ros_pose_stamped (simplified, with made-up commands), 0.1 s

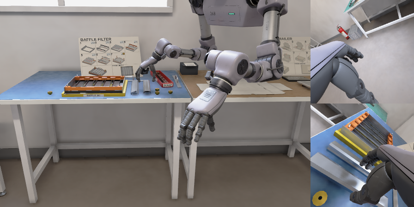R 313 -338 837, 0 0 -100, 87 -49 0, 68, tips 15 7 124, 24 90 126, 5 91 125, -11 40 66, -27 37 60. L 594 425 885, 0 0 -100, -100 0 0, 96, tips 15 12 123, 26 -105 124, 5 -106 125, -16 -106 122, -40 -102 103. Base. Camera 1071 927 1225, -51 -79 -34, -84 54 1
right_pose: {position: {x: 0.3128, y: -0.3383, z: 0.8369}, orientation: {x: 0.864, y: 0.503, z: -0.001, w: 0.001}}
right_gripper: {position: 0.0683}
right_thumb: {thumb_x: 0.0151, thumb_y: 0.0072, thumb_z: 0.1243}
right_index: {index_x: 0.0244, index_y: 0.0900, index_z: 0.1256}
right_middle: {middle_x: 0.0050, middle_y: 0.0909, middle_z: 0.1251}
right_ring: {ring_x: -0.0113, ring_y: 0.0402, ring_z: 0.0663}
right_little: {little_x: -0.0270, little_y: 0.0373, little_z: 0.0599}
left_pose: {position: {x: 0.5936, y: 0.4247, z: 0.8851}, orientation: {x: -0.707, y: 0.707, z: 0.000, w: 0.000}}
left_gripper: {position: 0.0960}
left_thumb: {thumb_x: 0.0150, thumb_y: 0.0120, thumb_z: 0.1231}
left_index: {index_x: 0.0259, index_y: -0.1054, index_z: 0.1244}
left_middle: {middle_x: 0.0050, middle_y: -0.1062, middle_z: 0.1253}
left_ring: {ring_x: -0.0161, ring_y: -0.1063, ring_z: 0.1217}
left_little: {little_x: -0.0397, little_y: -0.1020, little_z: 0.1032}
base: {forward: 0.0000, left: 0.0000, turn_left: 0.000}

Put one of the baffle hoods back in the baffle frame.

right_pose: {position: {x: 0.3128, y: -0.3383, z: 0.8279}, orientation: {x: 0.864, y: 0.503, z: 0.000, w: 0.002}}
right_gripper: {position: 0.0525}
right_thumb: {thumb_x: 0.0151, thumb_y: 0.0152, thumb_z: 0.1243}
right_index: {index_x: 0.0234, index_y: 0.0800, index_z: 0.1256}
right_middle: {middle_x: 0.0050, middle_y: 0.0799, middle_z: 0.1251}
right_ring: {ring_x: -0.0111, ring_y: 0.0399, ring_z: 0.0657}
right_little: {little_x: -0.0268, little_y: 0.0376, little_z: 0.0606}
left_pose: {position: {x: 0.5938, y: 0.4245, z: 0.8851}, orientation: {x: -0.707, y: 0.707, z: 0.000, w: 0.000}}
base: {forward: 0.0000, left: -0.0002, turn_left: 0.000}
